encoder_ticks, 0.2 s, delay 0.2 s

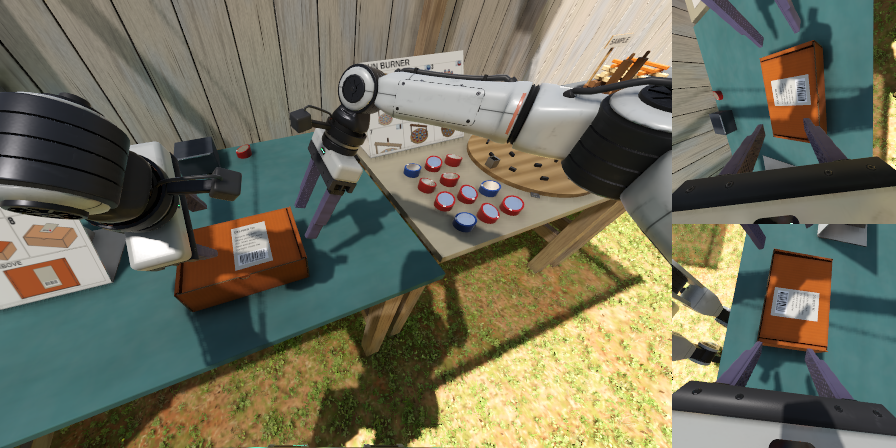R joints 95 11 -97 68 117 -71 -57, 505 61 136, -13 40 -91, 94 33 1, 80. L joints 118 51 -106 139 75 -90 17, 413 220 202, 50 18 -85, -80 -29 -53, 72. Torso joints 363. Base. Head 0 48. Camera 149 0 510, 67 0 -74, 0 -100 0
3124,2173,946,2821,3377,1237,1399,80,3394,2624,843,3635,2907,1026,2245,72,363,0,0,2048,2048,2594

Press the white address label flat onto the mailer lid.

3171,2325,958,2934,3408,1182,1376,80,3468,2729,879,3631,2987,995,2122,80,363,0,0,2048,2046,2593
